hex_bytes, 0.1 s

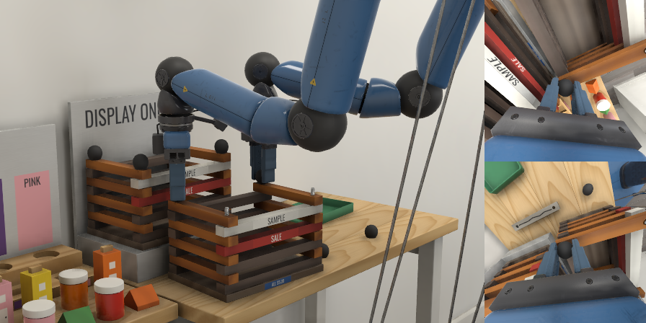R 42 347 1597, 0 100 0, 55 0 -84, 28. L -127 346 1446, 0 100 0, 10 0 -99, 28. Base. Camera 1323, 0 19 98, 100 1 0

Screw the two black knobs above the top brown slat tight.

8008008007FE803AD7FF28008008007FF7FAAE2FFF800800800
